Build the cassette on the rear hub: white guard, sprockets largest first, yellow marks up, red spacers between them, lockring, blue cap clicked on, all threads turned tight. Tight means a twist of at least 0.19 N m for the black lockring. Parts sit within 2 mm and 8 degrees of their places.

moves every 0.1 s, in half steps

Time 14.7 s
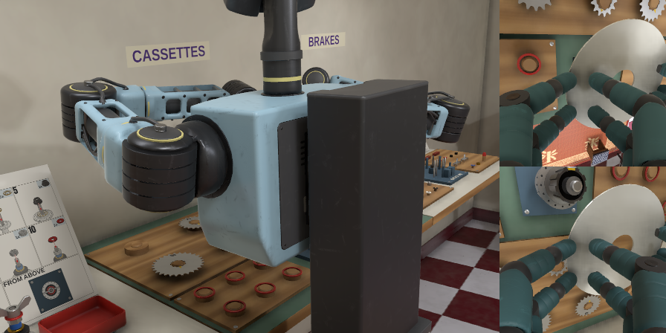C516 R529592547474592471441461429010t518487631i519513631m481513631r481486631e612562528 L511592525524592530559462571010t519513631i519487631m481486631r481513631e436538464

R615508484497506499500r500511496e541506408 L618506497m500511495
R594522486e531480426 L601520496
R560536487e522472454 L568536497i500507498m500512495
R530544489500500500500 L536544498
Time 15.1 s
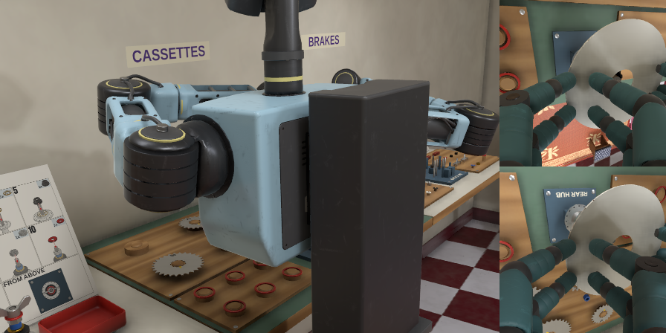C516 R546594545474592471439461431011t518486631i519513631m481513631r481486631e618562510 L527594524525593529561462569011t519513631i519486631m481486631r481513631e448538470

R509536492 L515536500
Rr500512496 Li500508498m500513495
hold
hold
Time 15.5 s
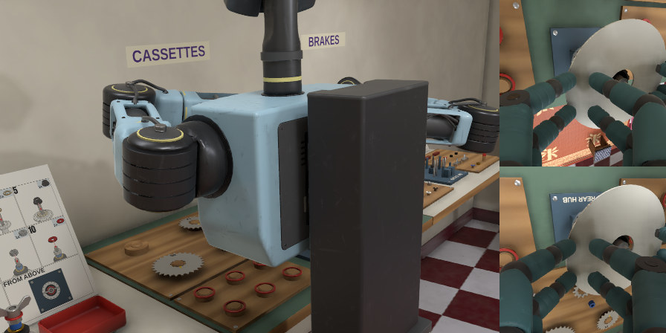C516 R547599546475592472438462431011t518487631i519513631m481513631r481486632e619561507 L528599524525592529561462569010t519513631i519486631m481486631r481513631e449540471

Rt500506498 Lm500513495
hold
Rr500513495
R497504493 L504502500m500514495
R498506490 L504506500
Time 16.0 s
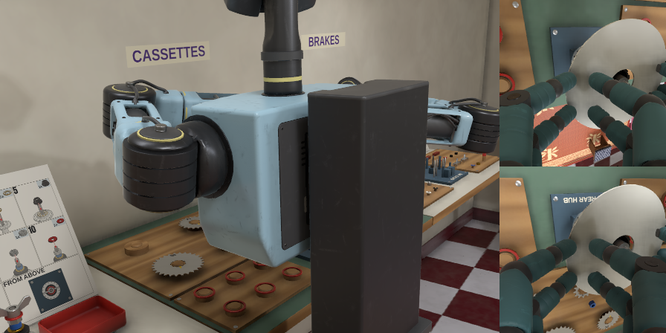C516 R548599546475593472438462431010t518487631i519513631m481513631r481486632e619561507 L528599524525592529561462569010t519513631i519487631m481486631r481513631e449540471

R498508490 L506508499m500514494
R497508488 L506508498
Li500508497
R498506490r500513494
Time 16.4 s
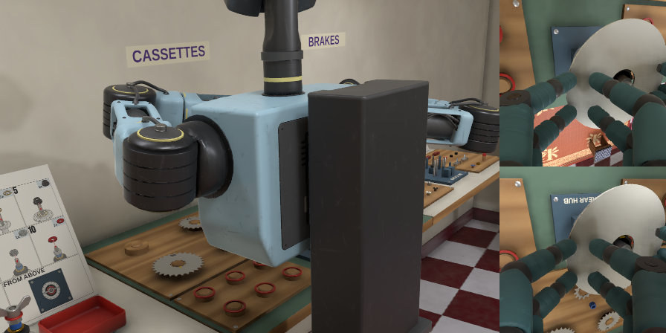C516 R548600545475593472438462431010t519487631i519513631m481513631r481486632e619561507 L528600523525592529561462569010t519513631i519487631m481486631r481513631e449541471

R499504492 L505502502m500514494
R499504494 L506502504
hold
R495504493 L506502504
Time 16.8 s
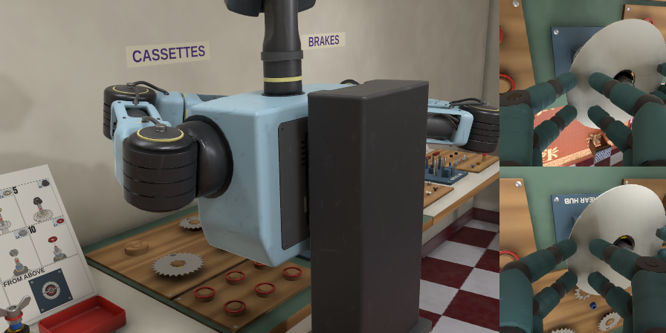C516 R548600545475593472438462431010t518487631i519513631m481513631r481487631e619561507 L528600524525592529561462569010t519513631i519487631m481487631r481513631e449541471

L503502503
L503502501m500514494
R495504489t500505499 L504502500
R497504488
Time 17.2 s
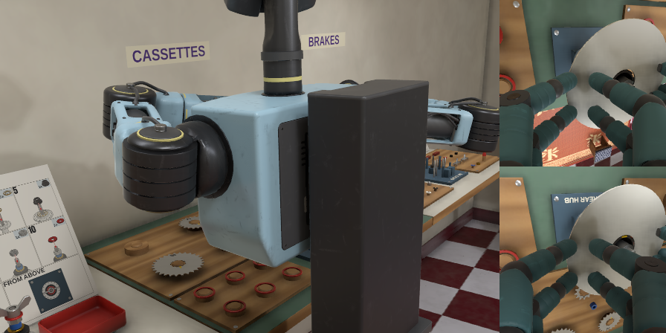C516 R547600546475593472438462431010t519487631i519513631m481513631r481487631e619561507 L528601524525592529561462569010t519513631i519487631m481487631r481513631e449541471

L506502499
R498504490 L506504499
R499506492 L507504501
Li500507498
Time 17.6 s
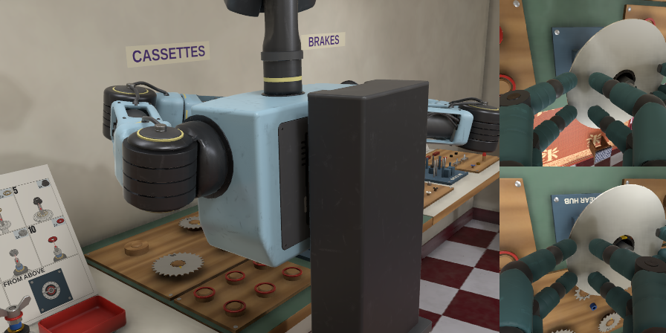C516 R548601545475593472438462431010t519487631i519513631m481513631r481487631e619561507 L528601523525592529561462569009t519513631i519487631m481487631r481513631e449541471

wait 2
Lm500515494
hold
L505502502
R496516491r500513494 L505514502
R496530491 L505530502
